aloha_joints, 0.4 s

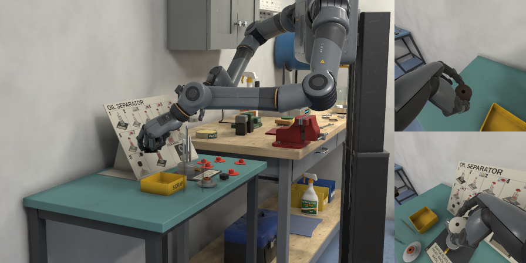R joints 50 68 -93 111 -11 -19 143, 526 -75 206, -3 64 -77, 100 -3 -7, 22, tips 16 18 123, 25 68 125, 6 45 63, -14 43 57. L joints 7 39 -17 94 26 -47 66, 634 322 174, 22 -45 -86, -85 -53 6, 21, tips 17 -21 124, 26 -72 125, 6 -45 63, -14 -43 56. Torso joints 889. Base. Camera 445 1897 502, 3 -98 -17, -100 -3 0
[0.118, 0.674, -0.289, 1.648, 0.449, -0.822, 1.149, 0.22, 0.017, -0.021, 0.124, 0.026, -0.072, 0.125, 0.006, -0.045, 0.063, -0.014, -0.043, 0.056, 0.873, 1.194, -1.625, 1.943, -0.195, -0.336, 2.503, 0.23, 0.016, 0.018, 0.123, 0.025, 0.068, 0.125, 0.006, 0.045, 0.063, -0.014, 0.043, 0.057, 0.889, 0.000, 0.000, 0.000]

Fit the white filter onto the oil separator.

[0.121, 0.675, -0.289, 1.643, 0.453, -0.820, 1.146, 0.06, 0.019, -0.034, 0.121, 0.025, -0.060, 0.122, 0.006, -0.045, 0.063, -0.013, -0.043, 0.056, 0.931, 1.108, -1.652, 1.898, -0.129, -0.373, 2.483, 0.07, 0.018, 0.032, 0.121, 0.024, 0.055, 0.121, 0.006, 0.045, 0.064, -0.013, 0.043, 0.056, 0.889, 0.000, 0.000, 0.000]
